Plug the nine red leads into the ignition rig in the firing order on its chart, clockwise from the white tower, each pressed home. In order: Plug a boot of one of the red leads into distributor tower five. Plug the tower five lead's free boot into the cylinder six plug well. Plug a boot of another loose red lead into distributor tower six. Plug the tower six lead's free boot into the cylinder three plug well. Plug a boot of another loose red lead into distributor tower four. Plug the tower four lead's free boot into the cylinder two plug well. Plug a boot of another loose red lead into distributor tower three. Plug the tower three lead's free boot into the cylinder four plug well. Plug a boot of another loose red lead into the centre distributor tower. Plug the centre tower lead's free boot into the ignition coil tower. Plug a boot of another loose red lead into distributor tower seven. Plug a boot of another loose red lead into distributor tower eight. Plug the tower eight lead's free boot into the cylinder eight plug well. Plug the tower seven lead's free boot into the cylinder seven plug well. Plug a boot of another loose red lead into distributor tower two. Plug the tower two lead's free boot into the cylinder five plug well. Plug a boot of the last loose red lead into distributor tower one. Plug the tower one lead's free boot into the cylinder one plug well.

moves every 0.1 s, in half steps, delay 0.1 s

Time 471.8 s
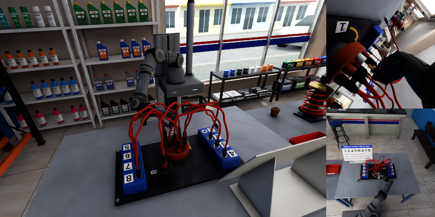C529 R504601390533510406595500533010t514526604i518549605m503549605e486544482

hold
hold
hold
hold
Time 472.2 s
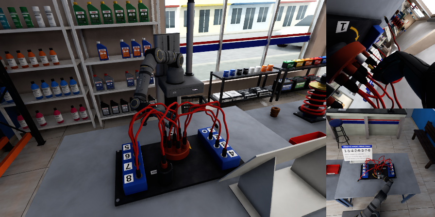C529 R504601389532510406595500532010t514526604i518549605m503549605e486544482

Rt502524490
hold
hold
hold
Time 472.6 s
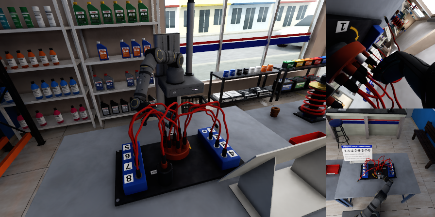C529 R504601389532510406595500532010t513526604i518549605m503549605e486544482

R502500500
R502508500498500502500
R504518502496500504500
R502522502496500504500
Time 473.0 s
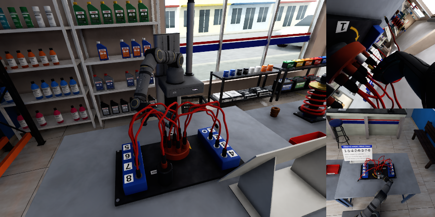C529 R505601389532509406595500532010t513526604i518549605m503549605e486544482

R502520500
hold
R500504500
hold
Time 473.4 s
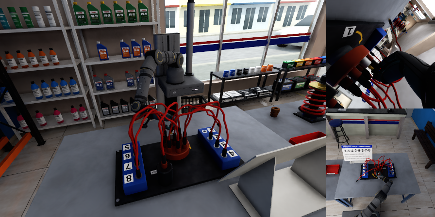C529 R505605390532508406595502532010t513526604i518549605m503549605e486546481

hold
hold
R500502500
R500504500
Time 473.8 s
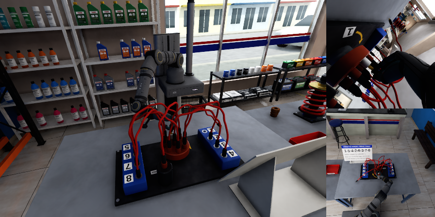C529 R505605390532508406595502532010t513526604i518549605m503549605e486546481

hold
hold
hold
R500502498t502525489i499485493m501490495
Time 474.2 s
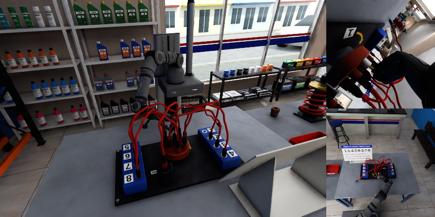C529 R505605390532508406595502532010t513527604i518549605m503549605e486547481

R500504498500500498500t503527488i499484493
R498508498503500490500
R496512498506500485500i497483493
R496514496508500479500
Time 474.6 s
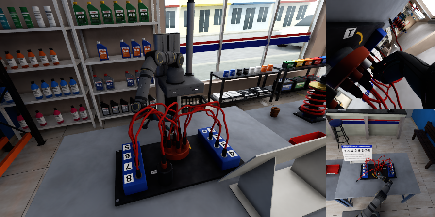C529 R505606390532508406595500532010t513527604i520549605m503550605e486548481

R496516496508500479500
R498514496506500483500i503485494m501489495
R498516498503500488500
R498518498
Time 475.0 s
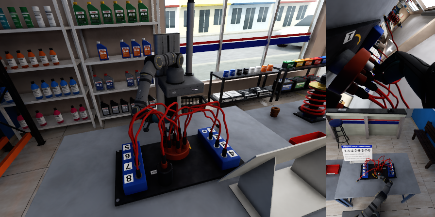C529 R504608389533508406594487532010t510527604i514549605m503550606e485554480

R496520500t507526489i500483493m500487494
R496518502
R496516504
R500510504502500504500t509525489i496482491m501486493
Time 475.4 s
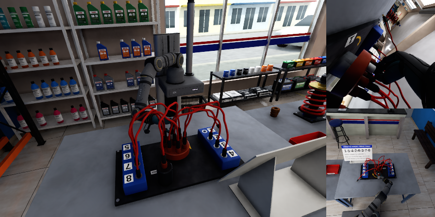C529 R505609389533507406593484532009t509528603i521549605m503551606e485556480

R500508502499500510500
R502508502496500514500
R500504500496500514500t511526488i502485493
R500502500499500510500
